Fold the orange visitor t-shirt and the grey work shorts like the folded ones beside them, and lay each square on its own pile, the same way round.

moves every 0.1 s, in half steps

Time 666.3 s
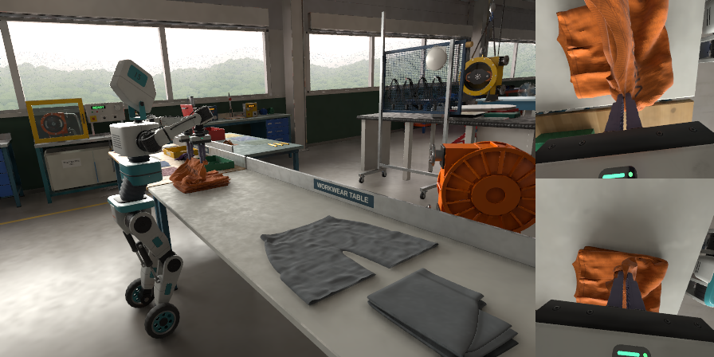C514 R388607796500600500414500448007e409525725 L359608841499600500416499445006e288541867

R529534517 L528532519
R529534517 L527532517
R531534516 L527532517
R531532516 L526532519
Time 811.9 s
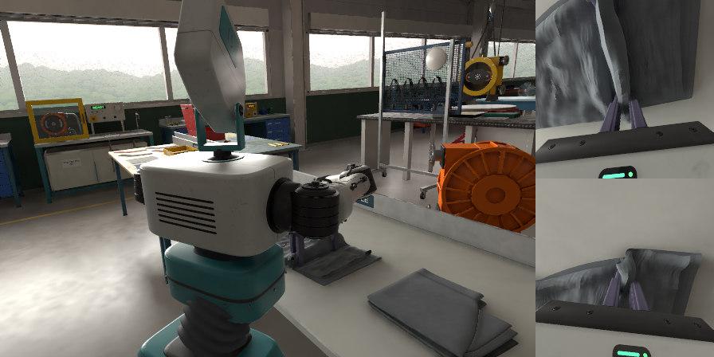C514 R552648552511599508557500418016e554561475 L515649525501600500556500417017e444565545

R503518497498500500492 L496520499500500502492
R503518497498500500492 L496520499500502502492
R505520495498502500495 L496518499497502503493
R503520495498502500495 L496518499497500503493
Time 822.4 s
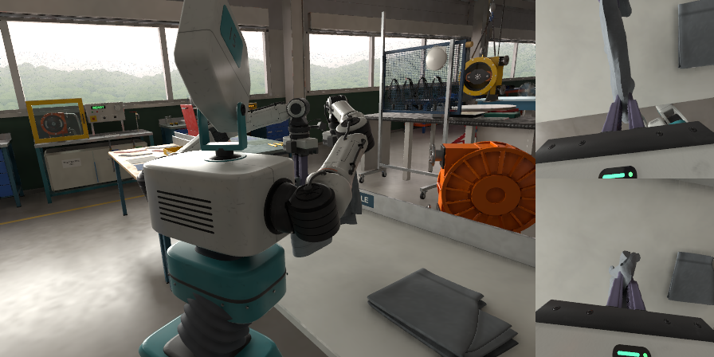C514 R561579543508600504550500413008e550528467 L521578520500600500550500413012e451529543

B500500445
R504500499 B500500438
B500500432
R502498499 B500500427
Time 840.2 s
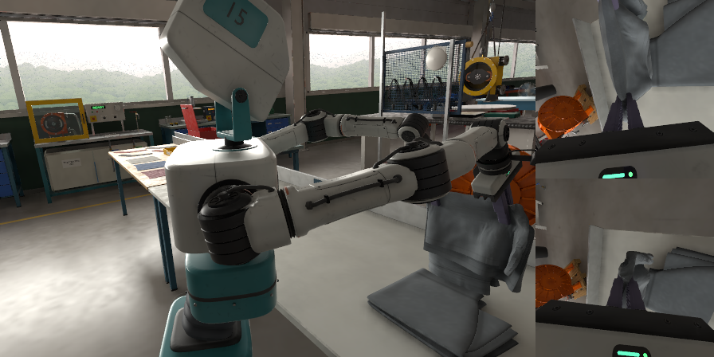C514 R640584449544586526427551455008e553532384 L616584487544586527427552455010e532526520

R475520484503500495500 L475520486503500495500
R468518478503500495500 L469520483503500495500
R468520480503500495500 L469520483503500495500
R471522483503500495500 L471522485503500495500
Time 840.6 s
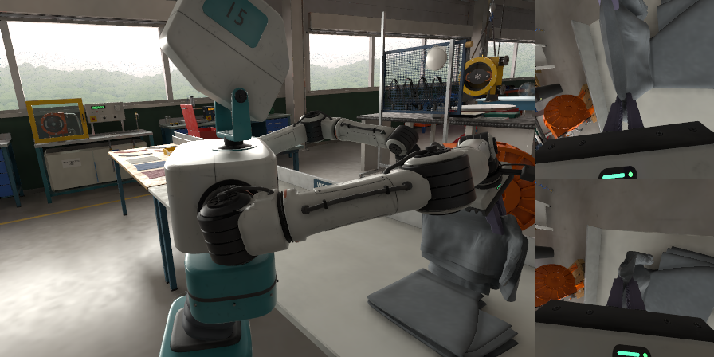C514 R634588445548583528429556457008e554531369 L610588483548583529429556457010e531527522

R473522483503500497500 L473524485503500497500
R473522483505500497500 L475524486503500497500e500498498
R475524484503500495500 L475524486503500497500
R475526484503500495500 L475524486503500495500
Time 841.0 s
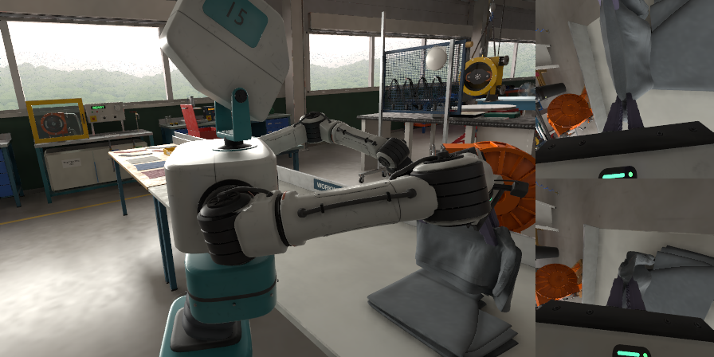C514 R628594441551580530432560458008e553531360 L605594480551581531431559458010e531527523

R475526486503500497500 L475526486503500495500
R475526484503500497500 L477526486503500495500
R477526484503500495500 L477528486503500497500
R477528484503500495500 L477528486503500497500
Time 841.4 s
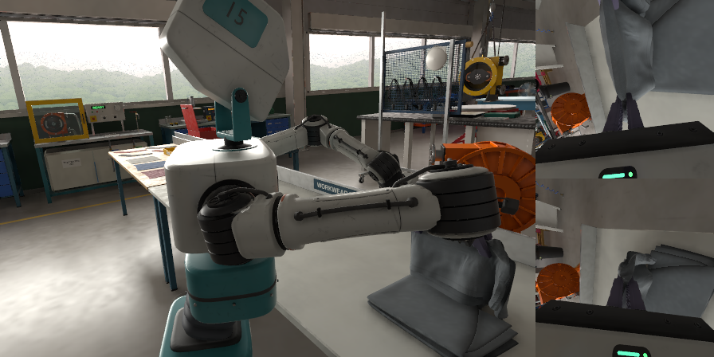C514 R623600438554578532434563459008e551533352 L599600477554578532434563459010e532529522

R477528486503500497500 L478528489503500497500
R478528487503500497500 L478528489503500497500
R482528488503500497500 L480526489503500497500
R484524488503500497500 L484524490503500497500
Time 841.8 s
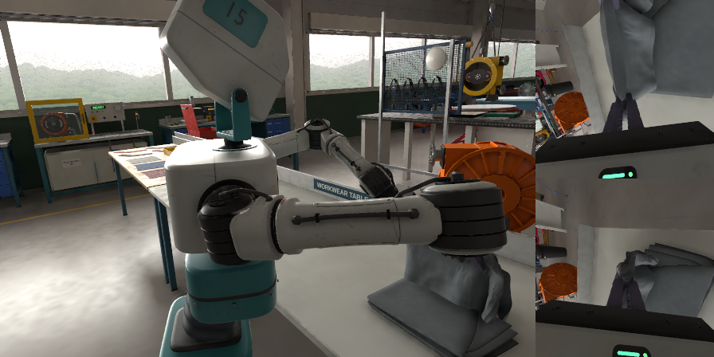C514 R619606436556576534436566461008e550536347 L595606475556576534435566461009e533532520

R488518491 L487520493503500497495
R491514494500500498500 L489514495
R493510496500500498500 L493510496
R497506497 L496506499500500498500
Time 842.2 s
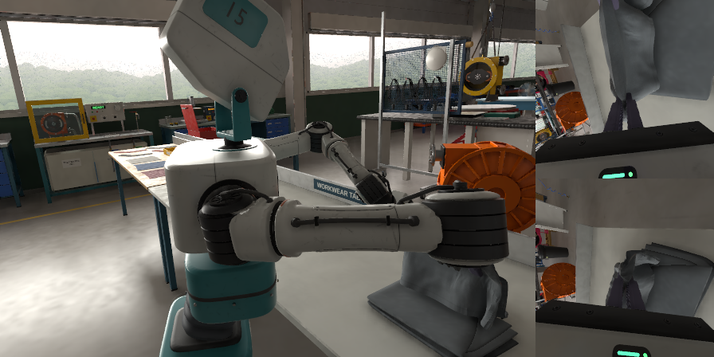C514 R617609434557575534437567461008e550538345 L593609473557574535436567461009e534534518

R499502498 L498502500
hold
hold
hold
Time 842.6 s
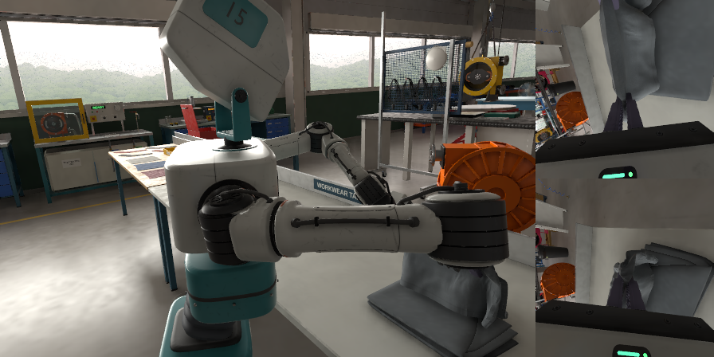C514 R617609434557575534436567461008e550538345 L593609473558574535437567462009e534534518

hold
hold
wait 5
R502494500e500492502 L501494502
R504486501e500488502 L503488503e498488500
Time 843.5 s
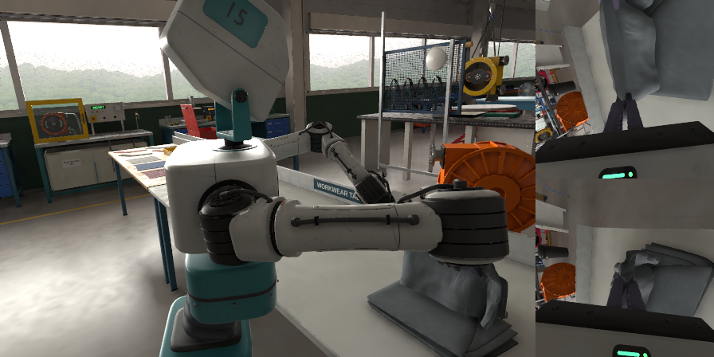C514 R617608434557574534437567461008e550538345 L593608473558574535437567462009e534534518

R509474504502500499500e500486502 L509476506e496480501
R513464505 L513466507
R519456508 L518458510500498502500
R524452512 L522452513
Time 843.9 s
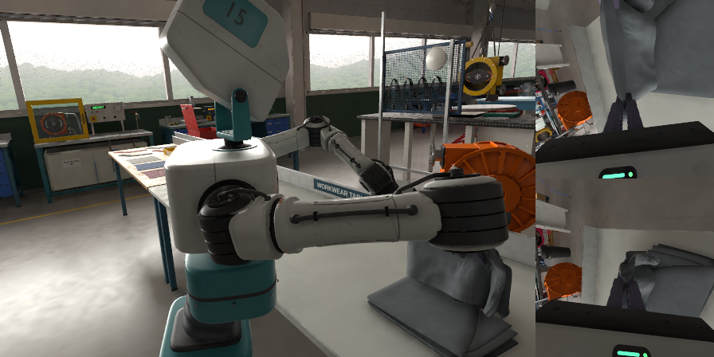C514 R620600436557574535437567462008e550534346 L597600475557575535436566461009e533530519

R527452515 L525452516
R529450515 L528452519
R531452517 L532454520
R534454520 L534456522
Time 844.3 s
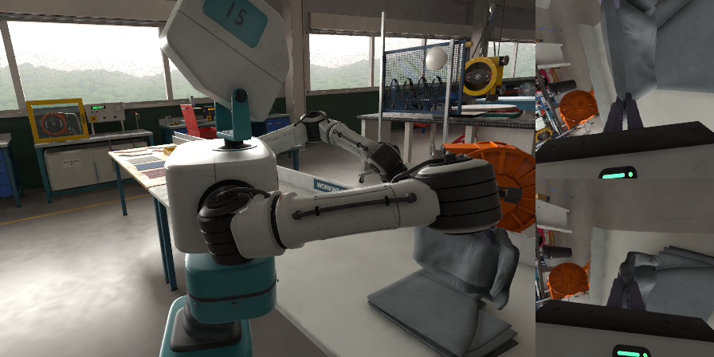C514 R627590440557574535437567461008e551530351 L603590479556575535436566461009e531526521

R538458521 L536460523
R540462522 L540462524
R540468522 L541468526
R542474524 L541474526e497488497
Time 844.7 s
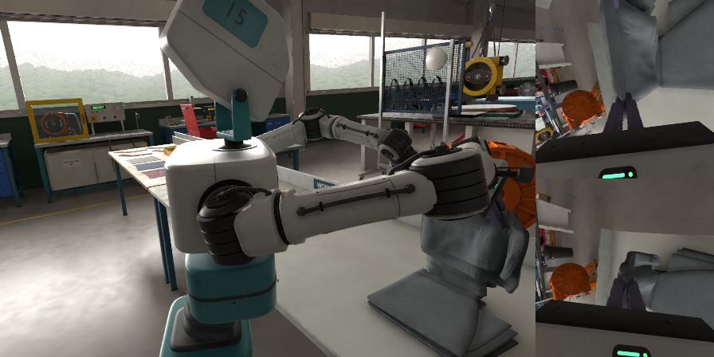C514 R635582445557574535437567461008e552529360 L612583484556575535436566461009e530524522

R540480522 L539480526e499492496
R535484518 L534484522
R526488512 L525490516
R515494506 L516494510
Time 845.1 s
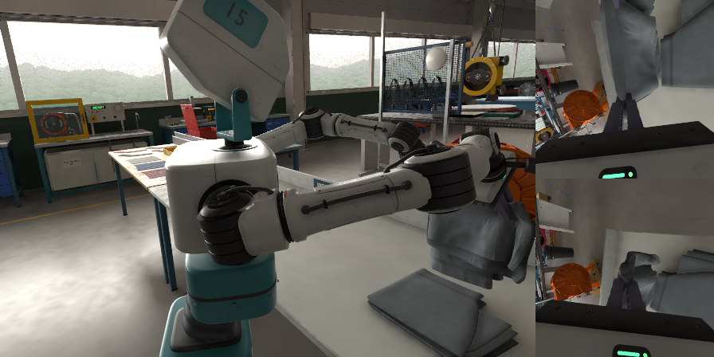C514 R642579449557574535437567461008e553530369 L618580488556575535436566461009e530523521

R508498502
hold
hold
hold
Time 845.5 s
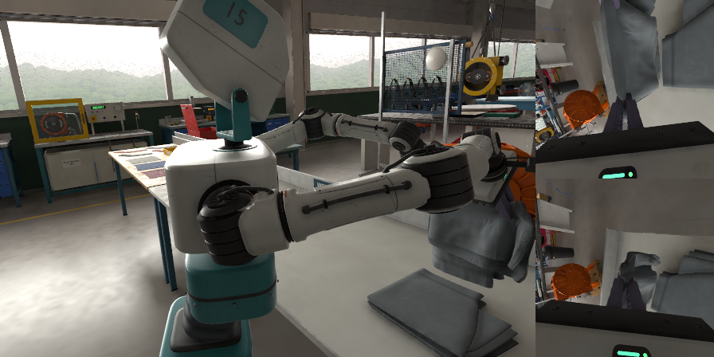C514 R643579450557574535437567461008e554531370 L619580489557575535436566461009e531523521

hold
hold
hold
hold
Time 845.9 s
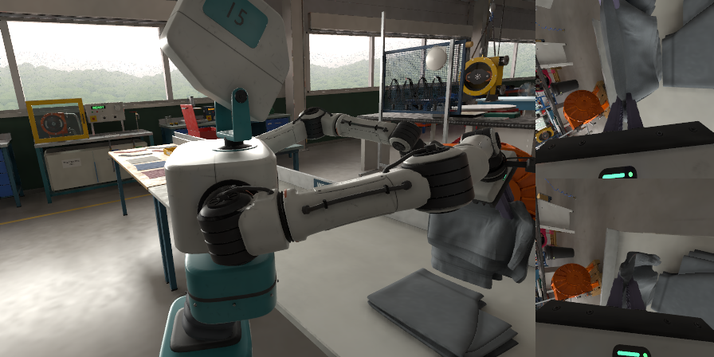C514 R643579450557574535437567461008e554531370 L619580489557575535436566461009e531523521

hold
hold
hold
hold
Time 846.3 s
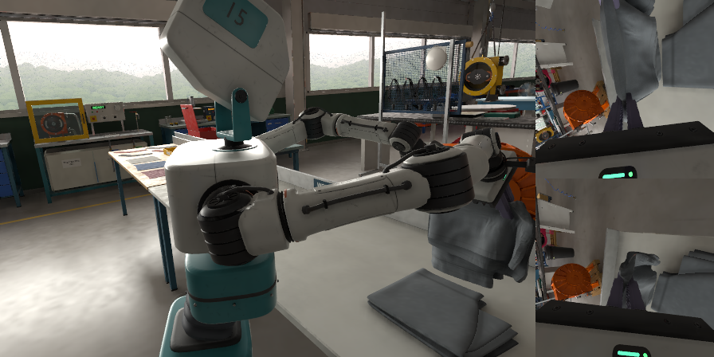C514 R643579450557574535437567461008e554531370 L619580489557575535436566461009e531523521

hold
hold
hold
hold
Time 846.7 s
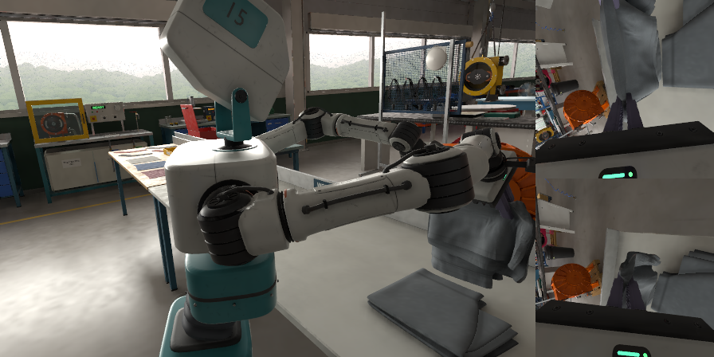C514 R643579450557574535437567461008e554531370 L619580489557575535436566461009e531523521

hold
hold
hold
hold
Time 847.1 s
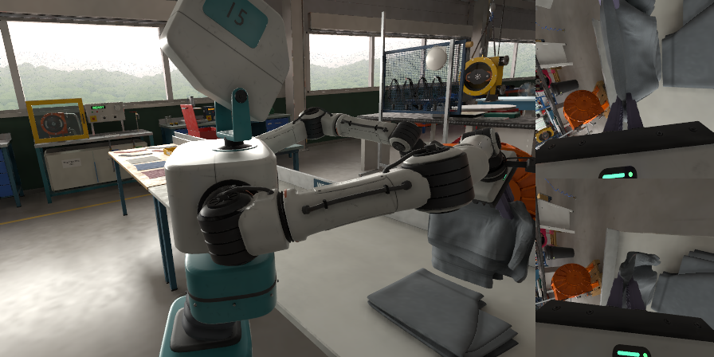C514 R643579450557574535437567461008e554531370 L619580489557575535436566461009e531523521

hold
hold
hold
hold
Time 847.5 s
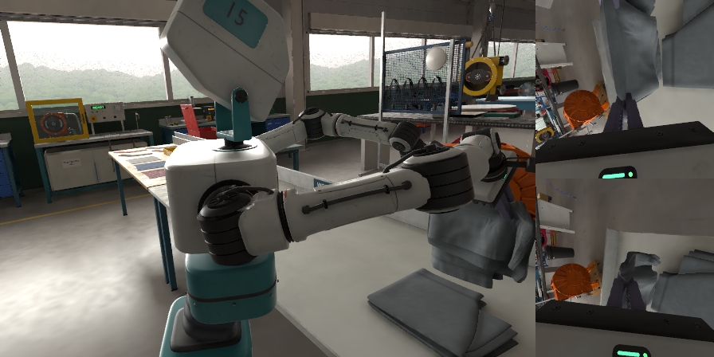C514 R643579450557574535437567461008e554531370 L619580489557575535436566461009e531523521

hold
hold
hold
R504498499 L503500503
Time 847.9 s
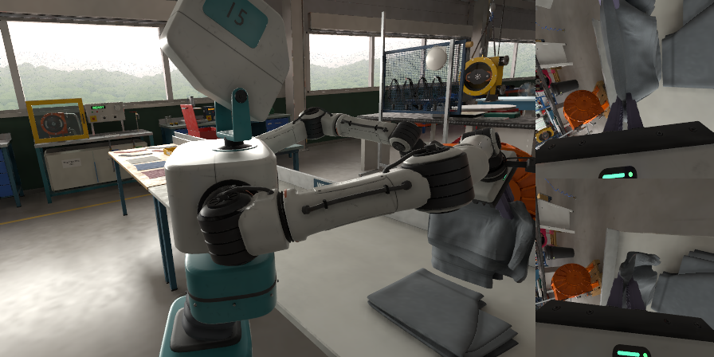C514 R643579450557574535437567461008e554531370 L619580489557575535436566461009e531523521

R508498502 L507500506
R511500505 L510500509502500499500
R517500508500500498500 L514500509
R522500511 L520502513502500499500
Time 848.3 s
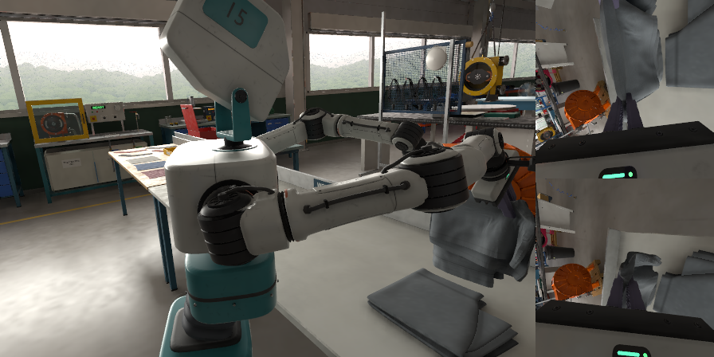C514 R646579451558574535437567461008e554532373 L622579490557574535437567461009e531524521

R526500512503500497500 L525502516503500497500
R529502515 L528502519
R533502516501500496500 L530502519503500497500
R535506518501500496500 L534508522503500497500
